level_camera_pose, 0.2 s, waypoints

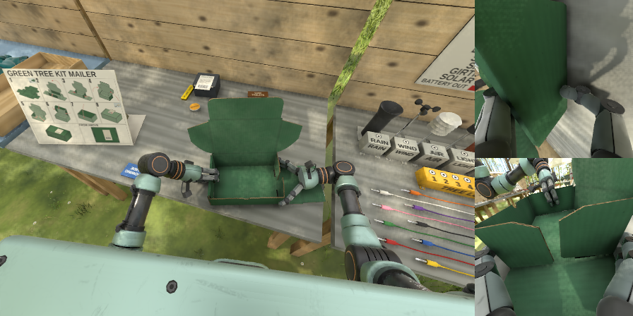R 142 628 317, -98 19 -3, 0 13 99, 126, tips 0 -93 133, 12 96 132, -12 96 133. L -89 635 326, 64 75 18, -77 62 14, 14, tips 0 17 130, 12 -14 131, -12 -13 132. Base. Head 7 56. Camera 660, 0 83 56, 100 0 0
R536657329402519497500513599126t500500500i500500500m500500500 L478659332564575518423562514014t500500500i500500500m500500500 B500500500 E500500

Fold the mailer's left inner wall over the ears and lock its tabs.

R536657329402519498500514599126t500503502i500500501m500498501 L478659332555581520417554513001t500483492i500511495m500514487 E499500
